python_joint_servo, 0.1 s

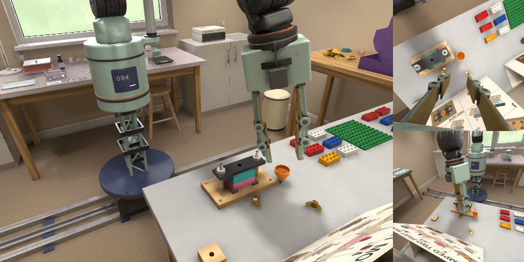R joints -6 59 70 12 43 35, 1047 150 168, 14 15 -98, 59 78 21, 56. Torso joints 229. Camera 1393 -244 500, -78 39 -49, 46 89 -3
arm.servo_j([-0.101, 1.024, 1.217, 0.203, 0.755, 0.613])
arm.gripper.move(0.056)
torso.move(0.229)

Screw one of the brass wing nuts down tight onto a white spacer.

arm.servo_j([-0.117, 1.107, 1.024, 0.200, 0.919, 0.764])
